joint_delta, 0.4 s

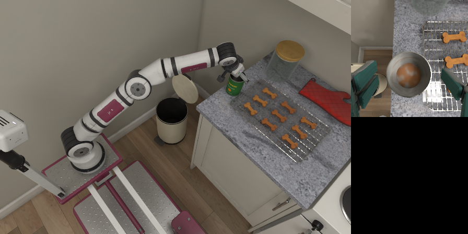R joints 101 49 -38 35 45 73 -33, 104 -730 1026, -2 -54 -84, -100 1 1, 102. Torso joints 198. Camera -280 -7 1872, 40 -36 -85, -65 -76 2

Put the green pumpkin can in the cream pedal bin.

R501518505489502487505500
